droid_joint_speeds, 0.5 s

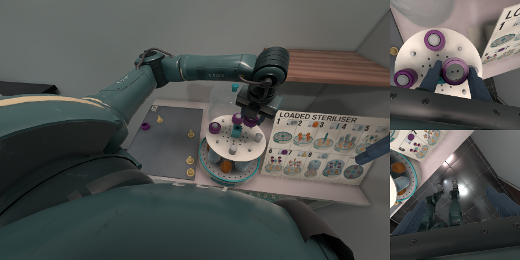R joints 106 52 -87 112 -75 101 -118, 404 -213 357, 0 0 -100, 0 -100 0, 110. L joints 85 30 -78 109 -111 96 76, 476 84 281, 34 1 -94, 0 -100 -1, 47. Torso joints 491. Base. Head 36 49. Camera 92 46 596, 53 39 -75, 59 -80 0

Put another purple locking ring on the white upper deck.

[0.00, 0.00, 0.00, 0.00, 0.00, 0.00, 0.00, 0.00, -0.04, -0.26, -0.07, -0.13, -0.09, -0.01, 0.14, 0.62, 0.000, 0.000, 0.000, 0.000, 0.00, 0.00]
